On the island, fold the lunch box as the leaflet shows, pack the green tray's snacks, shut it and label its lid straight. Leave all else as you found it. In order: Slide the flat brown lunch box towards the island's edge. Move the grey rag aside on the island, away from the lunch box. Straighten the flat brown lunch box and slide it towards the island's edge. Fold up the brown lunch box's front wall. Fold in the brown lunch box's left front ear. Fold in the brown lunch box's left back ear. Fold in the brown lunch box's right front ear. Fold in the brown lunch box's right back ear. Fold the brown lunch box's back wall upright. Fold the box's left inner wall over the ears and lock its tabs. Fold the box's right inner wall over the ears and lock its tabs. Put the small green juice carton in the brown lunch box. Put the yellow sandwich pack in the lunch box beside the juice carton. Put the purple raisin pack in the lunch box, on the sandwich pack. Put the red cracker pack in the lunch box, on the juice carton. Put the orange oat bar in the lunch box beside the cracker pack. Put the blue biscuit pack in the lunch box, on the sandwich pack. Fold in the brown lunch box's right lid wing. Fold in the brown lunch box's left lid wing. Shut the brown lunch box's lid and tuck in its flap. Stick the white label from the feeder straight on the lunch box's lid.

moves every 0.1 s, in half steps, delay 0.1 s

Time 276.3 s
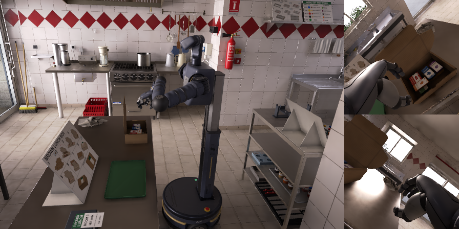C523 R456687743436574479430433477035t515522624i521573625m504572625r487573622l472575609e576652786 L459654650500600500600500500052t515487624i524420625m506419625r490460566l479461559e487618570

hold
hold
hold
Lt500502500i500497500
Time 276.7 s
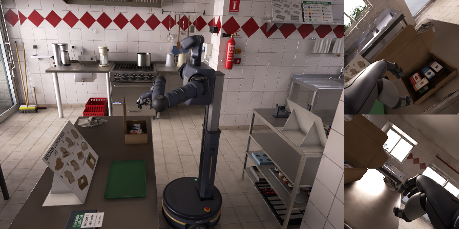C523 R456687743436574479430433476035t515522624i521573625m504572625r487573622l472575609e576652786 L459654650500600500600500500052t515487624i524420625m506419625r490460566l479461559e487618570

Lt500508501i499490501m500495501r500502507l500501502
Lt500517501i498485501m499486501r499495531l501503517
Lt500519500i498480499m498482501r497465552l498486542
Lt500515498i498487498m498481499r493439544l493450544
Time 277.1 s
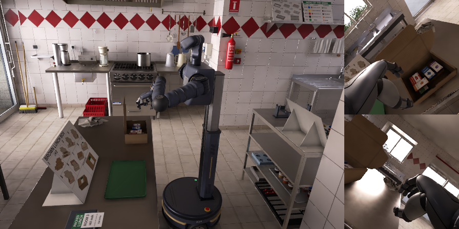C523 R456687743436574479430433476035t515522624i521573625m504572625r487573622l472575609e576652786 L459654650500600500600500500084t515503625i522402626m505406626r488453602l480463582e487618570

Lt500509498i499492498r498449522l492438523
Lr502471502l494456501
Lm500498500r503487498l500481494
Rt500498500i500501500m500501500r500501500l500501500 Lt500499500i500501500m500502500r502493498l501493497
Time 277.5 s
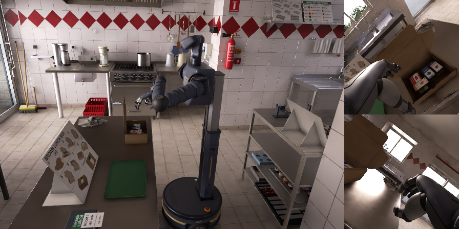C523 R456687743436574479430433476035t515522624i521573625m504572625r487573622l472575609e576652786 L459654650500600500600500500096t515512623i521395624m504394625r487399622l471401605e487618570

R480496489494500495500 L491492501t500497501i500503501m500502500
R454492476485500486500i500501500m500502500l500502500 L480482502500498500500t500496501i500503501r500501500l499500500
R434490468482498481500 L469478505500496500500m500503500r500503500l499500500
R428490467481498479500t501498500i500501500m500502500r500501500 L467478506500496500500t500497500i500502500m500502500r500502500l500502501
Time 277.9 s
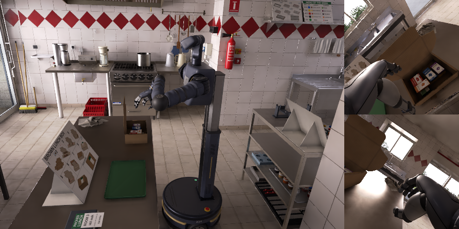C523 R448685738443577472424437482039t514520624i521574625m504574625r487574622l472577609e563654793 L455651651500600500600500501095t515508624i521398626m504397625r488397622l472400605e486616571

R431488468479498481500i500501500l500501500 L469478505500496500500t500497501i500501500m500501500r500504500
R435488467479500481500t500498500i500502500r500502500l500501500 L470476502t500491502i500503501m500502501r500505500l500502501
R439486465479500481500m500501500l500501500 L472476502500498503500t500496500i500504500m500505500
R439488465479498481500t500498500i500502500m500502500r500502500l500502500 L472476502501496502500r500504500l500501501
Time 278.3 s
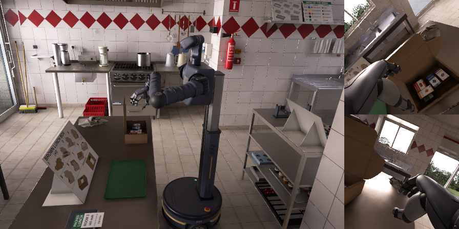C523 R434683730455580460416447490042t515518624i521576625m504575625r487576622l472578609e541655799 L448646652499600499600501504084t515501626i521402626m504400626r488402621l472403606e484614574

R437490466479498481500m500501500 L470478502501496502500t500501499m500504500r500504500l500502501
R435490467480500482500t500498500i500502500m500502500r500502500l500502500 L468480503498496501500t500498499i500502499m500505500r500504500l500503501
R435490467480500482500m500501500 L469480505t500496500i500504500m500505500r500504500
R437490466479498481500m500501500l500501500 L471480503501496502500t500496500i500504500m500505500r500504500l500502501
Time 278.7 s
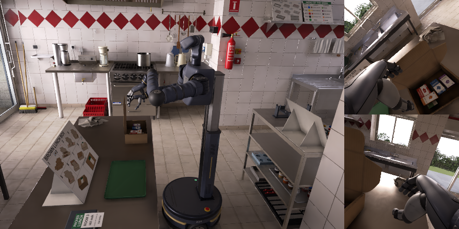C523 R420681722467578447409459497046t515516624i521578625m504578625r487578622l472580609e521655799 L442641652499600499600501506078t515499624i521406625m504407625r488407621l472407607e482611576

R439490465479498481500t500499500m500501500l500501500 L470482502t500495500i500505500m500505500r500504500l500503501
R440492464479498481500t500498500i500501500r500501500l500501500 L468484503500498500500i500504500m500505500r500504500l500504502
R446494465479498481500m500501500l500501500 L466486504500496500500t500496500i500504500m500505500r500504500l500504501
R451496466480500482500i500502500m500501500r500502500l500501500 L465488502i500501500m500501500r499505500l500505501e492484510
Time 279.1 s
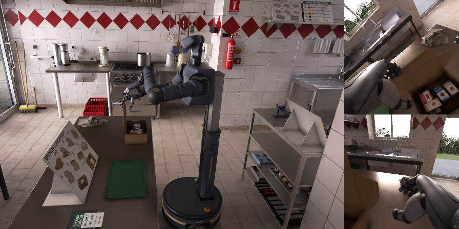C523 R408680714480573435404473500049t515515624i521578625m504579625r487579622l472581609e505654795 L435638653499600499600501509067t515494624i521412625m504413625r488413621l472411609e480609579

R458496468482500481500m500501500l500501500 L465490502500496500500t500491500i500504500m500502500
R465496468479500481500t500499500m500501500l500501500 L465492502t500496500i500504500m500505500r500504500l500504500
R471498469479500481500 L465494502502498499500t500496500i500505500r500504500l500503500
R477502467480500482500m500501500l500501500 L462496502502496499500t500496500i500505500m500505500r500504500l500503500
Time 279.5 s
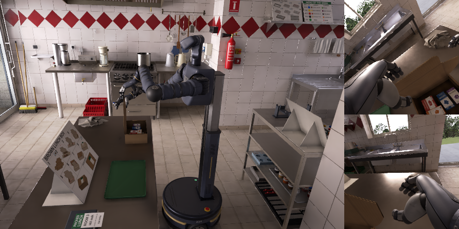C523 R401679707490565424401488503051t515514624i521580625m504580625r487580622l472582609e495654789 L427636654500600500599500511057t515489625i521416625m504417625r487418621l472417610e478607582

R484504467483500483500 L461498500i500505500m500505500r500504500l500503500
R491508470484500484500 L462500502500496500500t500501500i500501500m500501500
R497506478488500489500 L474500501t500495500i500503500m500502500
Lt500499500i500501500
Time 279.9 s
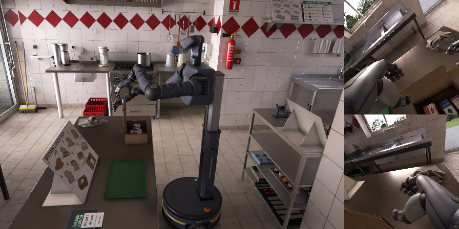C523 R398680700497556417400500503051t515514624i521580625m504580625r487580622l473583609e491657784 L419636654500600500599500514050t515486625i521420625m504421625r487422621l472419610e476607585

L500498500500500500500t500492499i500505499m500503499
Lt500501500i500501500m500501500
R500500500
hold
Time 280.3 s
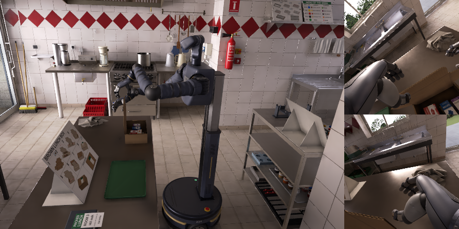C523 R399680700497556417400500504051t515514624i521580625m504580625r487580622l473583609e491657784 L419636654500600500599500514045t515483624i521423625m505422625r487422621l472420610e476607585

Lt500501500
R498502501
hold
hold
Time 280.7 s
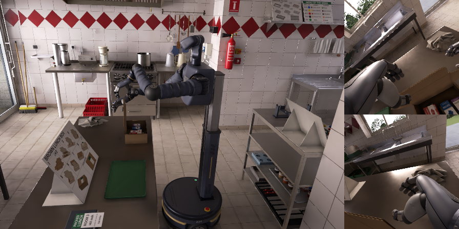C523 R398680700497556417400500504051t515514624i521580625m504580625r487580622l473583609e491657784 L419636654500600500599500514047t515484624i521422625m505422625r487422621l472420610e476607585

L501524502t500498500i500502500m499502500r500502500
R500502500 L503548500t500495500i500503500r500505500l500505500
R500504497 L503550500501502502500t501484497i500508499m500504499
L500538500t500495500i500505500m500505500r500505500
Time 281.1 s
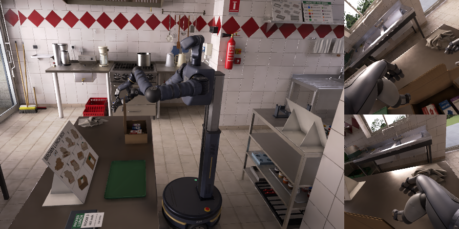C523 R398681700497556417400500504051t515514624i521580625m504580625r487580622l473583609e491657784 L419643654500600500599500513037t515477624i521426625m504425625r487426621l472423610e477611584

R502502499 L500534497500500500500t500499500i500504500m500505500r500504500l500504500
R502502499 L502532499t499500501i500504500m500504500r500505500l500504500
L501532502t500499500i500502500m500501500l500505500e504510495
R499502498 L500532500t501490498i500505499m500502499r500505500l500506500
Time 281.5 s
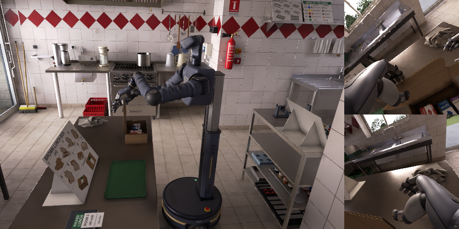C523 R398681699497556417400500504051t515514624i521580625m504580625r487580622l473583609e491657784 L419650654500600500599500513029t515474624i520432625m504430625r487431621l472428610e477615584

R499502498500502500500 L500532500t500499500i501502500m500503500r500503500l500503500
R500502497 L502532499t499498501i501504501m500504501r500505500l500505500
L500520500t499500501i500503501m500504501
R502502499 Lt500497500i500505500m500505500r500505500l501506500
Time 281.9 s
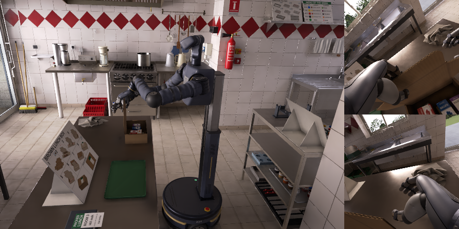C523 R398682699496556417400500505051t515514624i521580625m504580625r487580622l473583609e491658783 L419656654500600500599500513021t515471624i521436626m504434626r487437622l472434610e478617583

R502502499 L501500502t500496500i500505500m500506500
R500502497 L501502502t500496500i500506500m500506500r500505500l500505500
R500502497 Lt500496500m500505500
R500502497 Lt500496500i500507499m500506499r500505500l500506500
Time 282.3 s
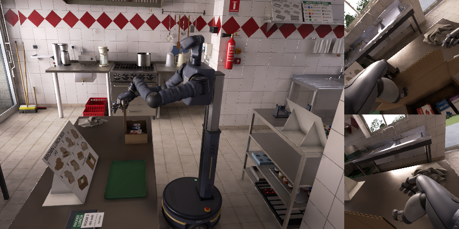C523 R398682699496556417400500505051t515514624i521580625m504580625r487580622l473583609e491658783 L419657654500600500599500513009t515466624i521442626m504441626r487442622l472440610e478618584

R502502499 L502502499t500496500i500506500m500506500r500505500l500506500
R502502499 Lt500496500i500506500m500505500r500505500l500506500
R502502499 Lt500496500m500505500r500504500
R500504497 L500500500t500495498i499505498m500502499r500506500l501505499
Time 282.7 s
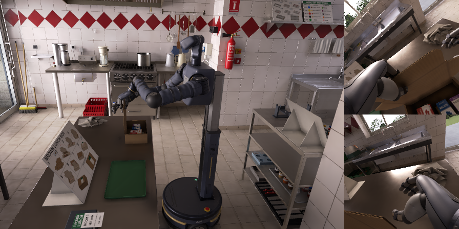C523 R399682698496556417400500505051t515514624i521580625m504580625r487580622l473583609e491658783 L420657654500600500599500513001t515463625i521448626m504447626r487447622l472447610e478618583

L500506500t502482493i499510495m500504497
L500510500t504471486i498515493m501506496r501505498
R500500500 Lt504467483i499516492m501506496r501506497
Li500517493m501506497
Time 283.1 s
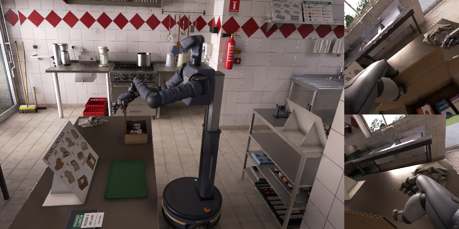C523 R399683698496556417400500504051t515514624i521580625m504580625r487580622l473583609e491658783 L420657654500600500599500513000t515462624i517450625m504449624r487449622l472450609e478618583

Li502517492
Lt505469484
R500502500 Lt504469484
R510500500 Li497516492r502506497l499501500
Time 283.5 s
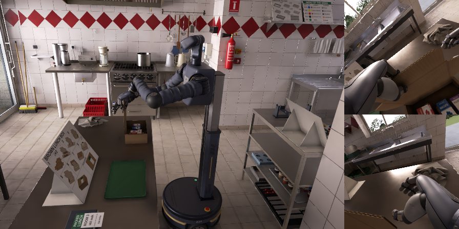C523 R399683698496556417400500505051t515514624i521580625m504580625r487580622l473583609e491658783 L420657654500600500599500513000t516462624i523450625m505449624r487450622l473450609e478618583

R521500502e513496515
R531500505
R535500505 Ll501502499
R540500501
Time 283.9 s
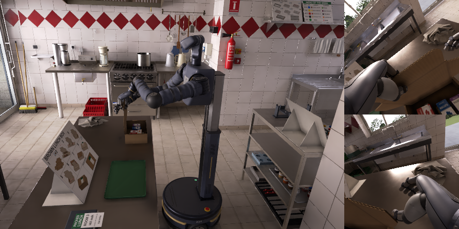C523 R404683699496556417400500505051t515514624i521580625m504580625r487580622l473583609e494658785 L420657654500600500599500512000t515461624i519450625m505449624r487450622l472450609e478618583

R545500495t500498500
R544500486500496500500
R542500476500490500500t500496500
R535500466500488500500
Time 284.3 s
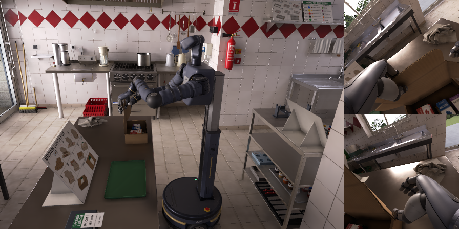C523 R414683696499556417400500502048t515517624i521580625m504580625r487580622l473583609e500659788 L420657654500600500599500512000t515461624i519450625m505449624r487450622l472450609e478618583

R526502460500488500500t500494501
R518502453500486500500t501493501 Lm500505498l500501500
R510500452500488500500t501493501
R500500451500490500500
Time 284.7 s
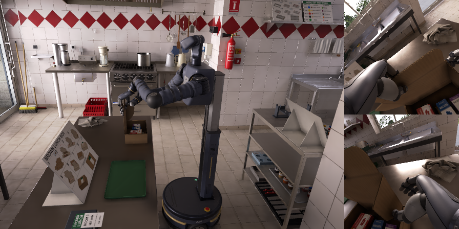C523 R419683687506556418400500492053t514512625i521580625m504580625r487580622l473583609e498661785 L420657654500600500599500512000t515461624i519450625m505449625r487450622l472450609e478618583

R493500451500490500500t502498500r500499500l500498500
R491500462t502507499i500497500m500498500 Ll501503499
R491500477500496500500t502517498i499493499m500496499
R495500489t502510499i500496500m500498499r500495500l500495500
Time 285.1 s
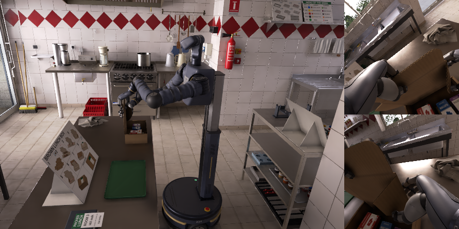C523 R418683680511556418401500487047t514515624i521576625m504578625r487579622l473581609e493662780 L420657654500600500599500512000t515461624i519449625m505449625r487450622l472450609e478618583

Rt501500500i500502500m500501500r500500499l500500499
Rt501494501i500504501r500501500l500501500
Rt501498501i500501501r500499500l500499500
R499500498t502506500i500496500m500499500r500494500l500494500
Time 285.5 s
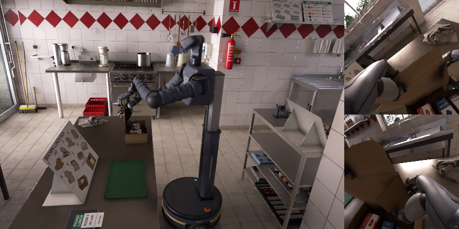C523 R417683679511556418401500487048t514515624i521578626m504579625r487578622l473580609e492662780 L420657654500600500599500513000t515461624i519449625m504449625r487450622l472451609e478618583

R500500497t502510499i500494499m500498500
Ri500496499l500497500
Rt501499500i500502500m500498500r500503500l500503500
Lt503470485m500505498r501507496
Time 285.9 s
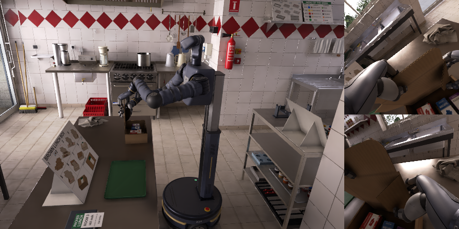C523 R418683679511556418401500487040t514520624i521573625m504577625r487574622l473575609e493662779 L420657654500600500599500513000t515461624i519449625m504449625r487450622l472451609e478618583

Rt501500500i500501500m500501500r500498500l500498500
R500502500t501508499i500496500m500499500r500495500l500495500
Rt501509499i500495500
hold
